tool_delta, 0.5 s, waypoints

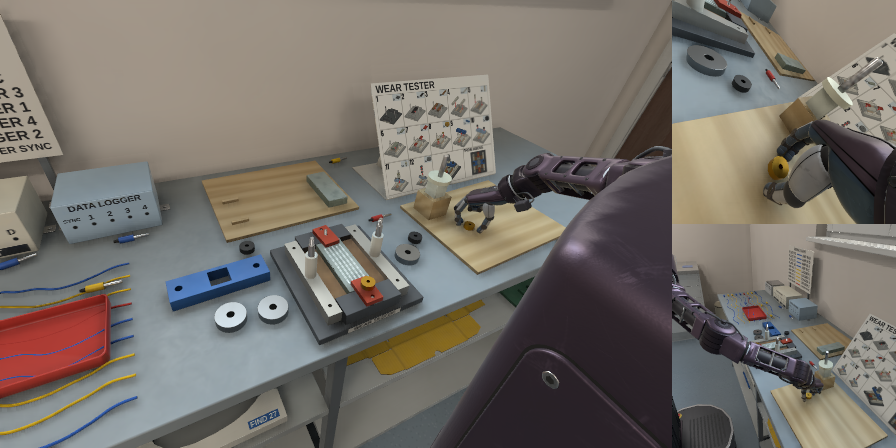R 364 492 666, 0 100 0, -80 0 60, 36, tips 13 15 104, 20 64 105, 6 63 105, -8 35 48, -18 34 43. Base. Camera 514, 4 61 79, 100 -7 0

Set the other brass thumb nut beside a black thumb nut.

R567512464499500491505t500497500i500502500m500503500r500499506l500499505 B500500500
